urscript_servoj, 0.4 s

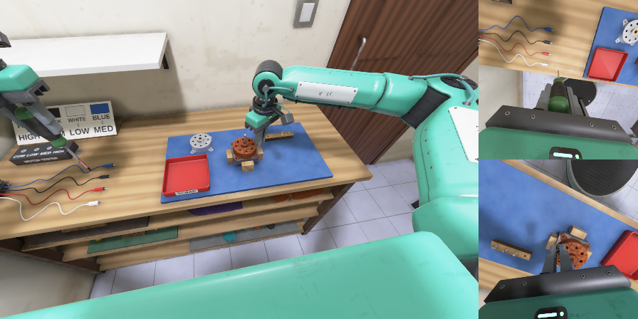R joints 92 41 -90 109 -88 91 -146, 547 -160 133, 0 0 -100, -55 83 0, 8. L joints 109 64 -83 111 -73 109 49, 492 348 302, 0 0 -100, -2 -100 0, 29. Torso joints 563. Base. Head -10 50. Camera 131 -12 550, 63 -11 -77, -17 -98 0
servoj([1.6094, 0.7098, -1.5664, 1.8975, -1.5371, 1.5907, -2.5418]) # right
rq_move(237) # right
servoj([1.8970, 1.1238, -1.4507, 1.9396, -1.2786, 1.8995, 0.8556]) # left
rq_move(188) # left
set_torso([0.563])
set_base([0.000, 0.000, 0.0000])
set_head([-0.1747, 0.8711])

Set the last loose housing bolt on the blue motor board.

servoj([1.6295, 0.7124, -1.5833, 1.7725, -1.5277, 1.5894, -2.0144]) # right
rq_move(255) # right
servoj([1.9004, 1.1221, -1.4489, 1.9371, -1.2756, 1.9036, 0.8561]) # left
rq_move(255) # left
set_torso([0.561])
set_base([0.000, 0.000, 0.0004])
